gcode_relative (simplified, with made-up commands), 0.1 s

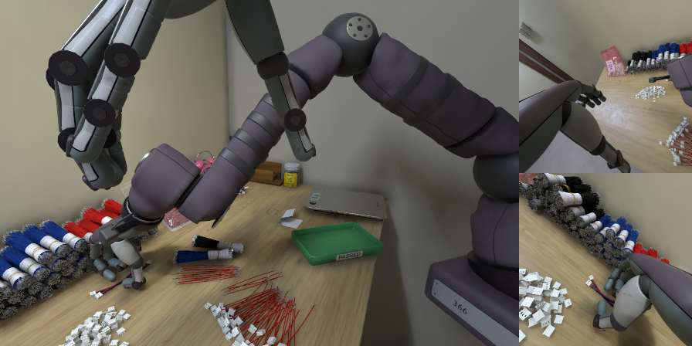R 726 -371 -4, 4 -2 -100, 76 -64 4, 8, tips 16 24 122, 16 60 123, 7 35 80, -9 32 70, -22 32 63. L 581 -91 292, 0 0 -100, -100 0 0, 114, tips 15 24 137, 21 -109 141, 4 -109 140, -13 -110 136, -28 -111 118. Camera 609 96 335, -29 -91 -30, -95 30 0

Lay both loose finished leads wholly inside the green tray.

T1 G91 G1 X0.0 Y0.0 Z0.0 A0.0 B0.0 C0.0 S1.9
